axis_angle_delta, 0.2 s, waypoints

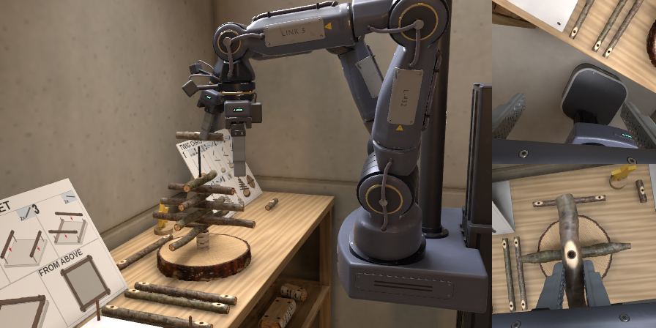R 517 27 350, 36 -4 -93, -12 -99 0, 20. L 331 331 342, 0 0 -100, 34 -94 0, 110. Base. Camera 29 1238 535, 30 -93 -20, -95 -30 -2

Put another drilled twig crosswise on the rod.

right position: 0.0 0.4 -1.5; rotation: 0.77 -0.50 0.41 0.2; gripper: 0.0
left position: 0.0 0.0 0.0
base: 0.0 0.0 0.0
